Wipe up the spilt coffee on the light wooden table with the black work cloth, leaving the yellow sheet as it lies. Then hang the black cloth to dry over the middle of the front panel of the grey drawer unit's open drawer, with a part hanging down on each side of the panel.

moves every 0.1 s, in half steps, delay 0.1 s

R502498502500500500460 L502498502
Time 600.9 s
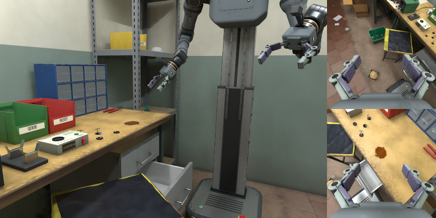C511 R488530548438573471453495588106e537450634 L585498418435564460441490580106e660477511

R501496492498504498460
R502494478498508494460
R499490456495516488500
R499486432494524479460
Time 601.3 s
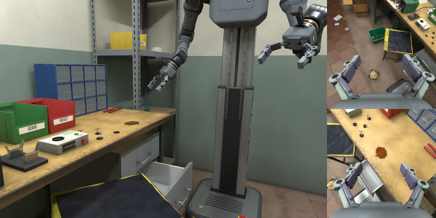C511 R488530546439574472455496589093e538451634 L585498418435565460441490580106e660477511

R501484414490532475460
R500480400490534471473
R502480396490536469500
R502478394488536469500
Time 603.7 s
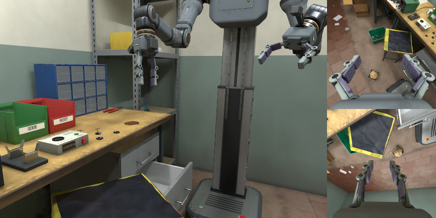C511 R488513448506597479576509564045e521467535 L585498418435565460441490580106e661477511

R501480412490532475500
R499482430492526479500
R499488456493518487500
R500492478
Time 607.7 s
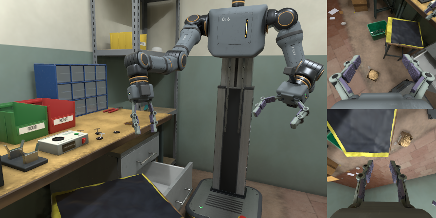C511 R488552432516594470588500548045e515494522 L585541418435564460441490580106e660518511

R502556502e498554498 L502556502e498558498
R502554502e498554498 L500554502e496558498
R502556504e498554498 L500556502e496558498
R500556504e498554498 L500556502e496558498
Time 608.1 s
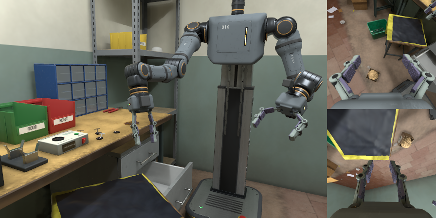C511 R488561432516594470588500548045e515503522 L585550418435564460441490580106e660527511

R500554502e498554498 L500554502e496558498
R500556502e498554498 L500556502e496558498
R502554502e498554496 L502554502e498558498
R502556502e498554498 L502556502e498558498
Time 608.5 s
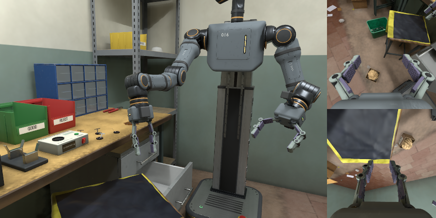C511 R488570432516594470588500548045e515512522 L585559418435564460441490580106e660536511

R502556502e498554498 L502556502e498558498
R502556502e498554498 L500558502e496558498
R500556502e498554498 L500558502e496558498
R500554502e498554498 L500556502e496558498
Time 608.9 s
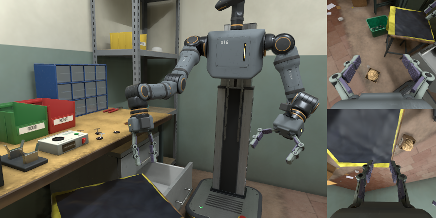C511 R488579432516594470588500548045e515521522 L585568418435565460441490580106e660545511

R500556502e498554498 L500556502e496558498
R500556502e498554498 L500556502e496558498
R502556502e498554498 L500554502e496558498
R502556502e498554498 L500556502e498558498
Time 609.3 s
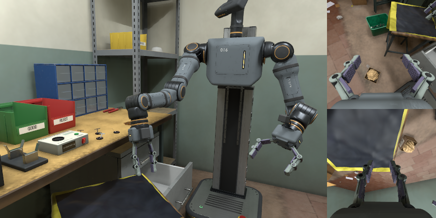C511 R488588432516594470588500548045e515530522 L585577418435564460441490580106e660554511

R502554502e498554498 L502554502e498558498
R500554504e498554498 L502556502e498558498
R500552502e498554498 L502554502e498558498
R500548502e498556498 L500548500e498558496
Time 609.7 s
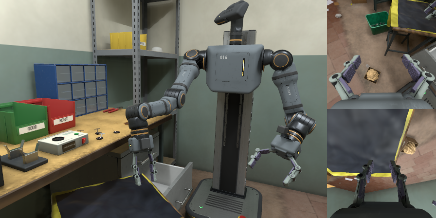C511 R488598432516594470588500548045e515541522 L585587418435564460441490580106e660565511

R500542502e498554498 L500540500e498556494
R502532502e498544498 L500532500e498544494
R502522502e498528498 L500524502e498530496
R502514502e498514498 Le498516498
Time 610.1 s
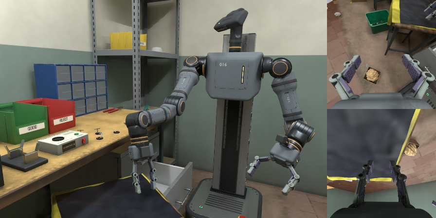C511 R488604432516594470588500548045e515549522 L585593418435564460441490580106e660573511

hold
R500502502
hold
hold
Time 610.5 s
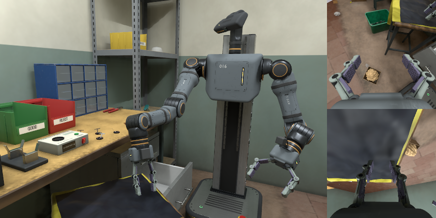C511 R488605432516594470588500548045e515550522 L585594418435564460441490580106e660574511

hold
R502502506
R501506508
R501510510498500498500
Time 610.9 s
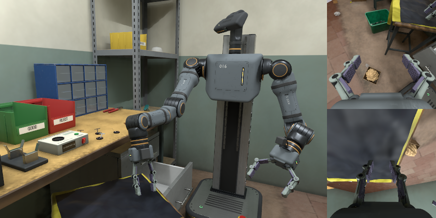C511 R488606432516594470588500548045e515550522 L585594418435565460441490580106e660574511

R499510508
R499512508
R502512506
R502512506
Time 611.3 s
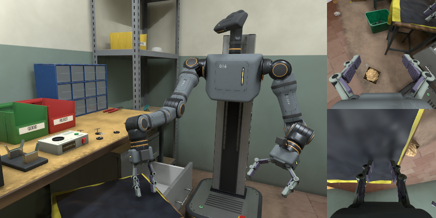C511 R487607433517594470588500548045e515551523 L585594418435565460441490580106e660574511

R502512504
R500512502
R500512502
R500512502
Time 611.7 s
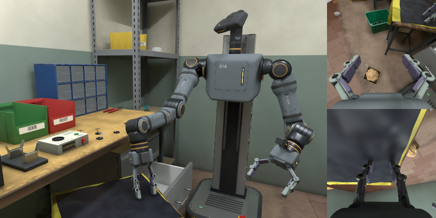C511 R488610434517594470588500548045e515551523 L585594418435565460441490580106e660574511

R500498502
hold
hold
hold
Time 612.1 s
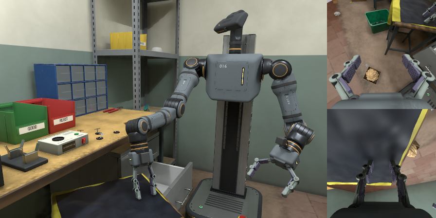C511 R487610433517594470588500548045e515551523 L585594418435565460441490580106e660574511

R502498502
hold
hold
R502500502
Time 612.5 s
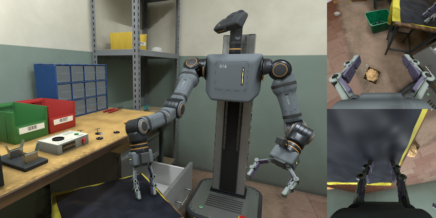C511 R488610433517594470588500548045e515551523 L585594418435564460441490580106e660574511

R502502502500500500490
R502504502500500500490
R502504502500500500490
R502504502500500500490
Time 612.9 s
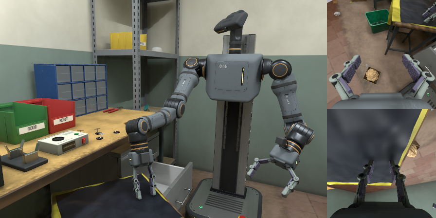C511 R488610433517594469588500548037e515551523 L585594418435564460441490580106e660574511

R502504502500500500493
hold
R500504504500500500490
R500504504500500500490
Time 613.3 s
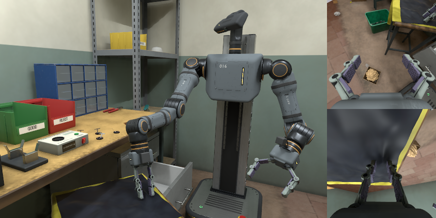C511 R488610433517594469588500548024e515551523 L585594418435564460441490580106e660574511

R500504504502500500490
hold
R502504502502500500493
R502504502500500500493
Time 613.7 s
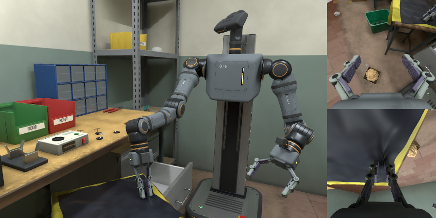C511 R487610433516594470588500548013e515551523 L585594418435564460441490580106e660574511

R502504502500500500495
hold
hold
hold
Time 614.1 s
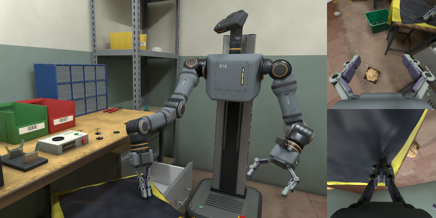C511 R488610433517594470588500548002e515551523 L585594418435564460441490580106e660574511

hold
hold
hold
hold
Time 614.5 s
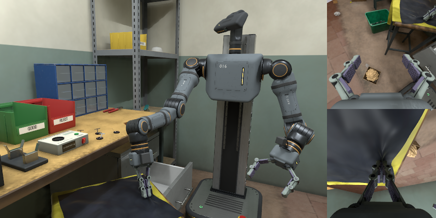C511 R488610433517594470588500548002e515551523 L585594418435564460441490580106e660574511

hold
hold
hold
hold
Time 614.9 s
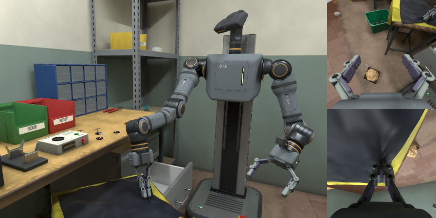C511 R488610433517594470588500548002e515551523 L585594418435564460441490580106e660574511

hold
hold
hold
hold
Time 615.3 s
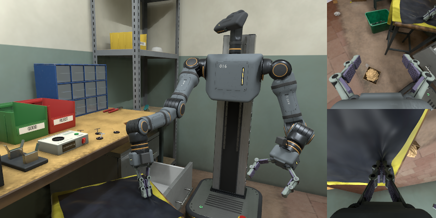C511 R488610433517594470588500548002e515551523 L585594418435564460441490580106e660574511

hold
hold
hold
hold
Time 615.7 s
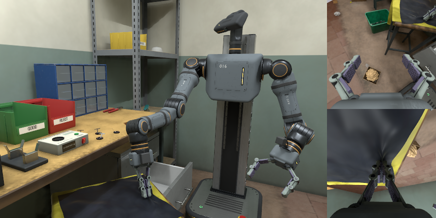C511 R488610433517594470588500548002e515551523 L585594418435564460441490580106e660574511

hold
hold
hold
hold
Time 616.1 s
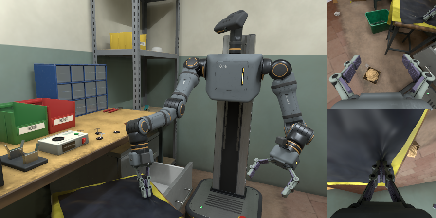C511 R488610433517594470588500548002e515551523 L585594418435564460441490580106e660574511

hold
hold
hold
hold
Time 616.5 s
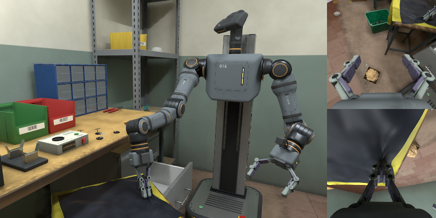C511 R488610433517594470588500548002e515551523 L585594418435564460441490580106e660574511

hold
hold
hold
hold
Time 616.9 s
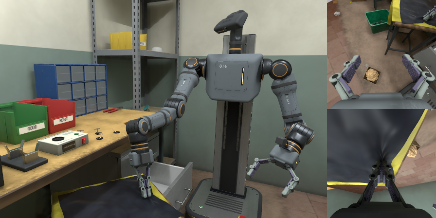C511 R488610433517594470588500548002e515551523 L585594418435564460441490580106e660574511

hold
hold
hold
hold
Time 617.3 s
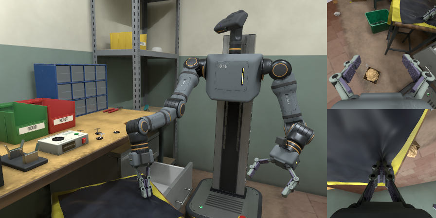C511 R488610433517594470588500548002e515551523 L585594418435564460441490580106e660574511

hold
hold
hold
hold
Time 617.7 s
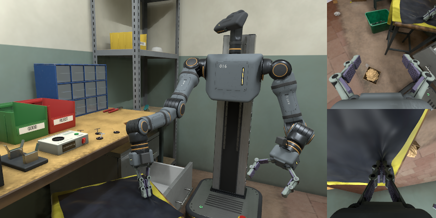C511 R488610433517594470588500548002e515551523 L585594418435564460441490580106e660574511

hold
hold
hold
hold
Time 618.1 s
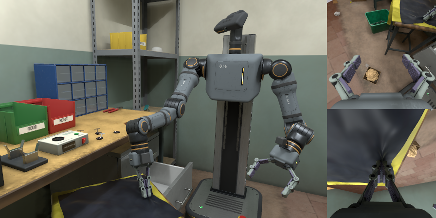C511 R488610433517594470588500548002e515551523 L585594418435564460441490580106e660574511

hold
hold
hold
hold
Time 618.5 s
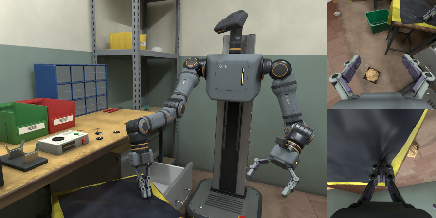C511 R488610433517594470588500548002e515551523 L585594418435564460441490580106e660574511

hold
R500496502
R500486502
R500472502
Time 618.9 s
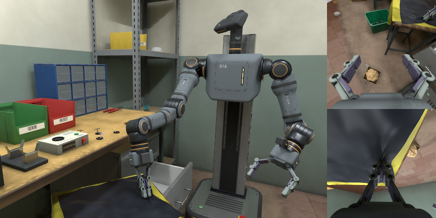C511 R488610433517594470588500548002e515551523 L585594418435564460441490580106e660574511

R500456502
R500444504
R500436502
R500440502
